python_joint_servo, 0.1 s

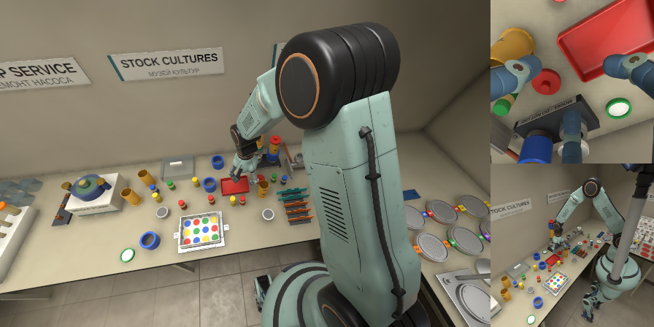R joints -17 32 112 -4 31 -10, 434 138 125, 1 0 -100, 86 51 0, 58, tips 0 -37 146, 32 18 147, -32 18 146. Torso joints 307. Base. Head -9 54. Camera 42 199 770, 58 -9 -81, -15 -99 0
arm.servo_j([-0.304, 0.554, 1.952, -0.067, 0.540, -0.174])
arm.gripper.move(0.058)
arm.move_thumb(0.000, -0.037, 0.146)
arm.move_index(0.032, 0.018, 0.147)
arm.move_middle(-0.032, 0.018, 0.146)
torso.move(0.307)
base.move(0.000, 0.000, 0.000)
head.move(-0.150, 0.950)

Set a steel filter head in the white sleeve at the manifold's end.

arm.servo_j([-0.423, 0.587, 1.910, -0.065, 0.552, -0.064])
arm.move_index(0.032, 0.018, 0.146)
arm.move_middle(-0.031, 0.018, 0.146)
